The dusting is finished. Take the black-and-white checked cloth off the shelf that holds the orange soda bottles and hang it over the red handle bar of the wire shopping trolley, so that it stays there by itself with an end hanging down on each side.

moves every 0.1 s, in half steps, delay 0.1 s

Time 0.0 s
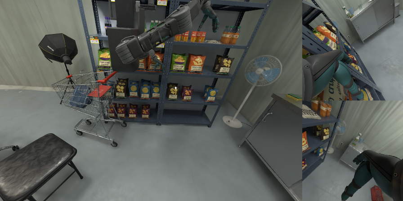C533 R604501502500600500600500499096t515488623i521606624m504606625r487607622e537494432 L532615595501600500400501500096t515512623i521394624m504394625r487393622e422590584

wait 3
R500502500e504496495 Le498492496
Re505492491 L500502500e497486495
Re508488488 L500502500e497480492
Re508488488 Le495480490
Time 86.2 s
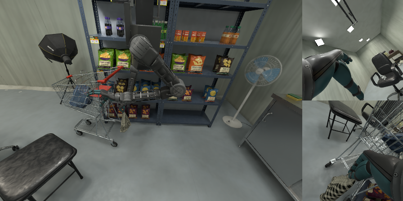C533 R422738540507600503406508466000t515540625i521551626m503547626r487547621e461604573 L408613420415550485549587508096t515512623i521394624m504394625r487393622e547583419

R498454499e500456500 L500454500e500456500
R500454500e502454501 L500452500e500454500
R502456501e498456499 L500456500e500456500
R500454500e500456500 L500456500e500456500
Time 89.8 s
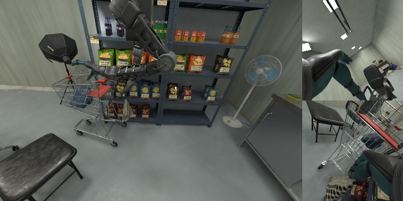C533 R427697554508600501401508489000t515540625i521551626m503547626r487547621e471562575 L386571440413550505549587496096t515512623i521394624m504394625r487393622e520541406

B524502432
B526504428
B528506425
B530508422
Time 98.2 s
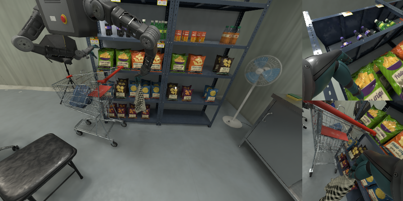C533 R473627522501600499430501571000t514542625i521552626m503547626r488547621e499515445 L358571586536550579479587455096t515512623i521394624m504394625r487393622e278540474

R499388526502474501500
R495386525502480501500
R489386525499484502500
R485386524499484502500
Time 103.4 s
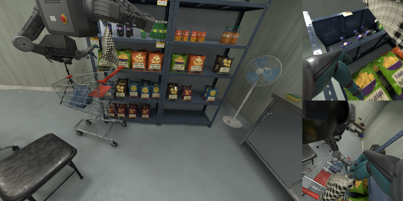C533 R398505555500600500401500517000t514543625i521551626m503548626r488547621e492498515 L358571586536550579479587455096t515512623i521394624m504394625r487393622e278540474

hold
hold
hold
hold
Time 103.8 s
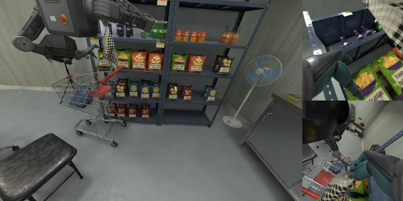C533 R398505555500600500401500517000t514543625i521551626m503548626r488547621e492498515 L358571586536550579479587455096t515512623i521394624m504394625r487393622e278540474

hold
hold
hold
hold
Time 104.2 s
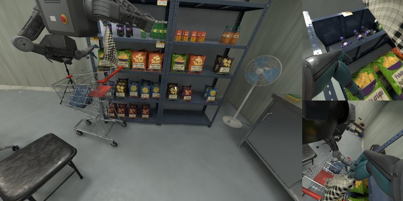C533 R398505555500600500401500517000t514543625i521551626m503548626r488547621e492498515 L358571586536550579479587455096t515512623i521394624m504394625r487393622e278540474

hold
hold
hold
hold
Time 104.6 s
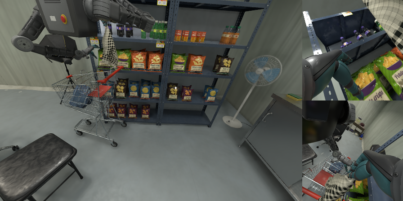C533 R398505555500600500401500517000t514543625i521551626m503548626r488547621e492498515 L358571586536550579479587455096t515512623i521394624m504394625r487393622e278540474

hold
hold
hold
hold
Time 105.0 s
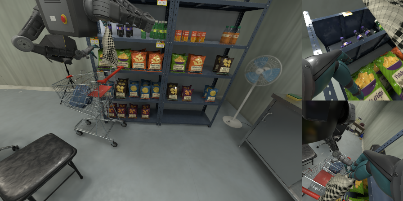C533 R398505555500600500401500517000t514543625i521551626m503548626r488547621e492498515 L358571586536550579479587455096t515512623i521394624m504394625r487393622e278540474

hold
hold
hold
hold
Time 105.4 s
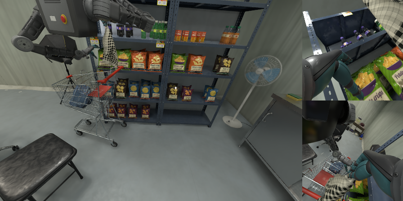C533 R398505555500600500401500517000t514543625i521551626m503548626r488547621e492498515 L358571586536550579479587455096t515512623i521394624m504394625r487393622e278540474

hold
R500502500
R496516499
R493534499
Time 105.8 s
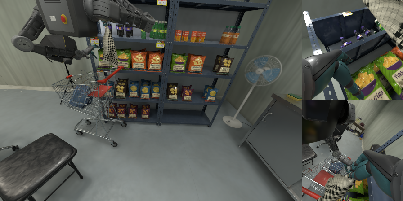C533 R398505555500600500401500517000t514543625i521551626m503548626r488547621e492498515 L358571586536550579479587455096t515512623i521394624m504394625r487393622e278540474

R487552497
R483562499
R479568497
R479570497
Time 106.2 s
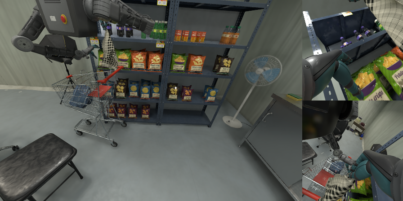C533 R396514555500600500401500517000t514543625i521551626m503548626r488547621e492503514 L358571586536550579479587455096t515512623i521394624m504394625r487393622e278540474

R481570497
R484572497
R479568497
R470566498
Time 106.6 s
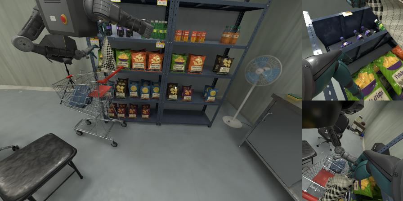C533 R392528554500600500401500517000t514543625i521551626m503548626r488547621e490510512 L358571586536550579479587455096t515512623i521394624m504394625r487393622e278540474

R462562502e481524510
R463562503
R479564500
R495568496
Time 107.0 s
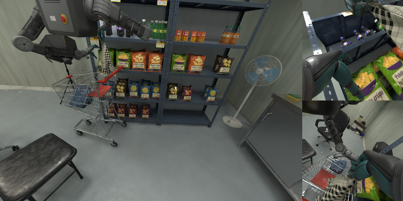C533 R386541555500600500401500517000t514543625i521551626m503548626r488547621e487515513 L358571586536550579479587455096t515512623i521394624m504394625r487393622e278540474

R519570493
R536570491500500503500
R552568489502500504500
R561564487502500504500
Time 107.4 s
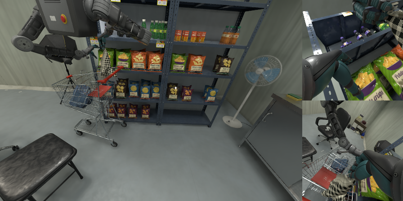C533 R388555553499600500401499517000t514543625i521551626m503548626r488547621e488521507 L358571586536550579479587455096t515512623i521394624m504394625r487393622e278540474

R573552486502500504500
R584538485500500506500
R590524484500500506500
R592518484500500506500
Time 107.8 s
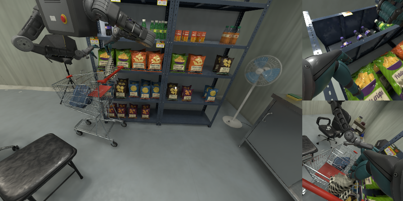C533 R402566551496600501402496517000t514543625i521551626m503548626r488547621e496522491 L358571586537550579479587455096t515512623i521394624m504394625r487393622e278540474

R591518486502500507500
R591522486502500510500
R588528486501500511500
R584536485501500511500
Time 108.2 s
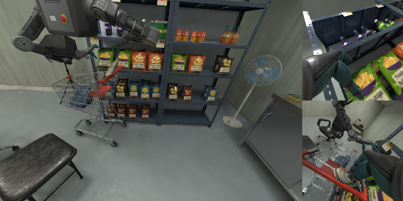C533 R420570547490600502402490517000t514543625i521551626m503548626r488547621e502516474 L358571586537550579479587455096t515512623i521394624m504394625r487393622e278540474

R580548487502500510500e508482454
R575556486502500510500
R570564489502500510500
R562570490502500510500
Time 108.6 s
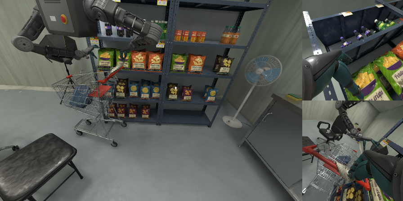C533 R436579545483598503403482517000t514543625i521551626m503548626r488547621e503513464 L358571586536550579479587455096t515512623i521394624m504394625r487393622e278541474

R552578492502500510500
R543582492501500511500
R534588495501500511500
R524590497502500510500
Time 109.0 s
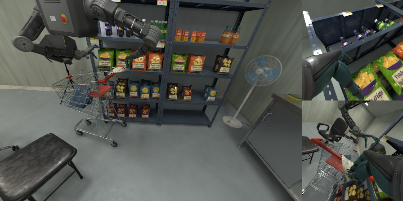C533 R447594543475597504405475517000t514543625i521551626m503548626r488547621e502517461 L358571586536550579479587455096t515512623i521394624m504394625r487393622e278541474

R513592498502500510500
R504592498501500508500e474550528
R494592500502500510500e468552531
R485592503502500510500e463556534
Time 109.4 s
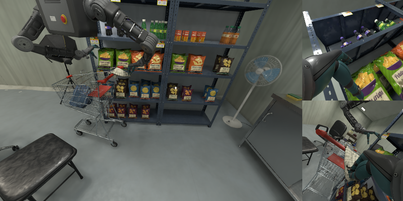C533 R450612542468595505407467517000t514542625i521551626m503548626r488547621e497527465 L358571586536550579479587455096t515512623i521394624m504394625r487393622e278541474

R473590504502500510500e454560535
R464586506502500510500e450558537
R457576508502500510500
R451572508502500510500
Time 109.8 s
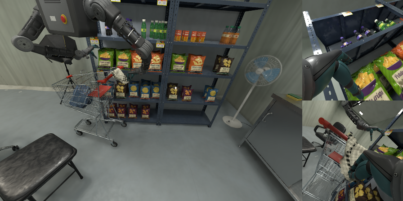C533 R445630543461592507410460516000t514542625i521551626m503548626r488547621e488539472 L358571586536550579479587455096t515512623i521394624m504394625r487393622e278540474

R451560508502500507500
R454548508500500506500
R465534507502500504500
R475522505502500504500
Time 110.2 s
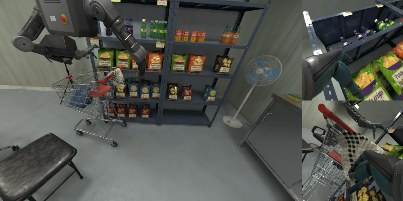C533 R435643545455589507412455515000t514542625i521551626m503548626r488547621e477548479 L358571586536550579479587455096t515512623i521394624m504394625r487393622e278540474

R487512502
hold
hold
hold
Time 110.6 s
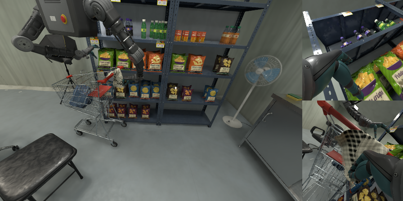C533 R432646545454588508413453515000t514542625i521551626m503548626r488547621e473550482 L358571586536550579479587455096t515512623i521394624m504394625r487393622e278540474

hold
hold
hold
hold
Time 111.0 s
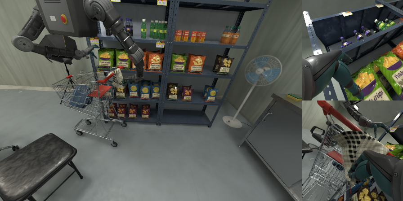C533 R432646545454588508413453515000t514542625i521551626m503548626r488547621e474550481 L358571586536550579479587455096t515512623i521394624m504394625r487393622e278540474

hold
hold
hold
hold
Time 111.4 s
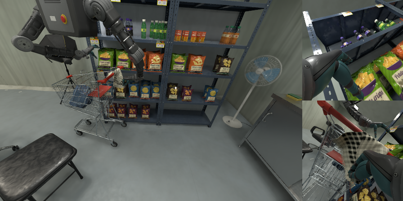C533 R432646545454588508413453515000t514542625i521551626m503548626r488547621e474550481 L358571586536550579479587455096t515512623i521394624m504394625r487393622e278540474

hold
hold
hold
hold
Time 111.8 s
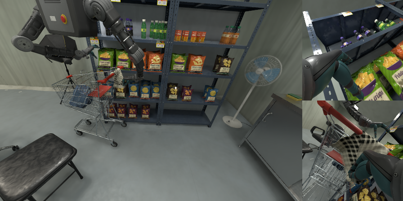C533 R432646545454588508413453515000t514542625i521551626m503548626r488547621e474550481 L358571586536550579479587455096t515512623i521394624m504394625r487393622e278540474

hold
hold
hold
hold
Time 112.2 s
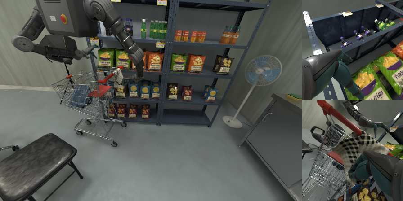C533 R432646545454588508413453515000t514542625i521551626m503548626r488547621e474550481 L358571586536550579479587455096t515512623i521394624m504394625r487393622e278540474

hold
hold
hold
hold
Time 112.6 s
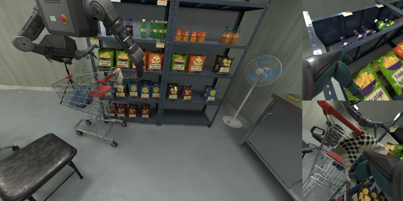C533 R432646545454588508413453515000t514542625i521551626m503548626r488547621e474550481 L358571586536550579479587455096t515512623i521394624m504394625r487393622e278540474

hold
hold
hold
hold
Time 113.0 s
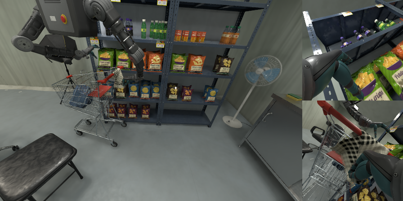C533 R432646545454588508413453515000t514542625i521551626m503548626r488547621e474550481 L358571586536550579479587455096t515512623i521394624m504394625r487393622e278540474

hold
hold
hold
hold
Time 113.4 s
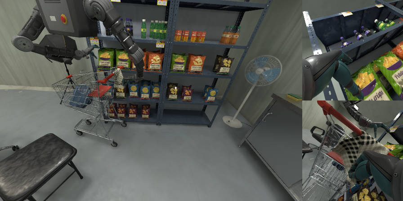C533 R432646545454588508413453515000t514542625i521551626m503548626r488547621e474550481 L358571586536550579479587455096t515512623i521394624m504394625r487393622e278540474

hold
hold
hold
hold
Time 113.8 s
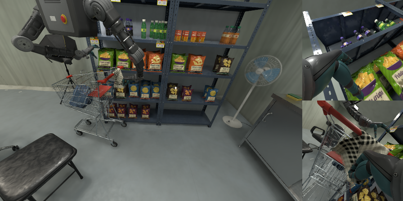C533 R432646545454588508413453515000t514542625i521551626m503548626r488547621e474550481 L358571586536550579479587455096t515512623i521394624m504394625r487393622e278540474

hold
hold
hold
hold
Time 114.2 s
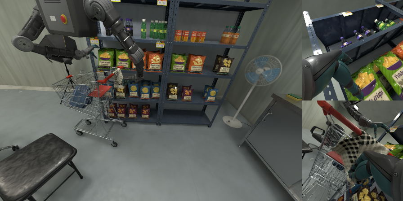C533 R432646545454588508413453515000t514542625i521551626m503548626r488547621e474550481 L358571586536550579479587455096t515512623i521394624m504394625r487393622e278540474

hold
hold
hold
hold
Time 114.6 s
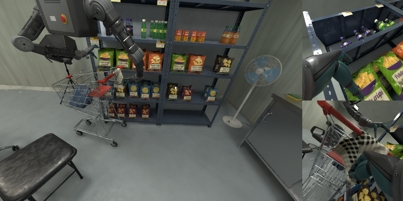C533 R432646545454588508413453515000t514542625i521551626m503548626r488547621e474550481 L358571586536550579479587455096t515512623i521394624m504394625r487393622e278540474

hold
hold
hold
R490504502500500503500
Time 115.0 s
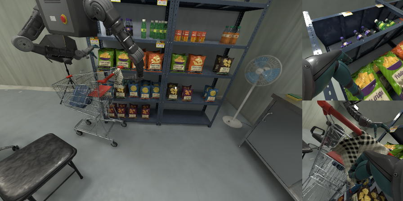C533 R432646545454588508413453515000t514542625i521551626m503548626r488547621e474550481 L358571586536550579479587455096t515512623i521394624m504394625r487393622e278540474

R479506503500500506500
R469508505501500508500
R469510505502500510500
R475510505502500510500
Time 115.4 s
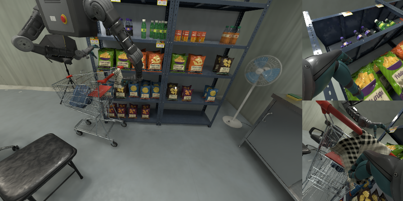C533 R428647546450586508415449515000t514542625i521551626m503548626r488547621e471552483 L358571586536550579479587455096t515512623i521394624m504394625r487393622e278540474

R478508505501500508500
hold
hold
hold
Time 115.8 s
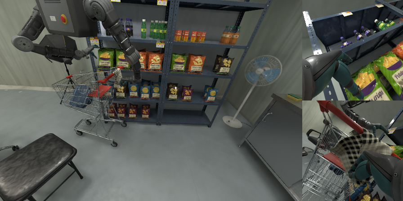C533 R424648547446584509417445514000t514542625i521551626m503548626r488547621e466554486 L358571586536550579479587455096t515512623i521394624m504394625r487393622e278540474

hold
hold
hold
hold
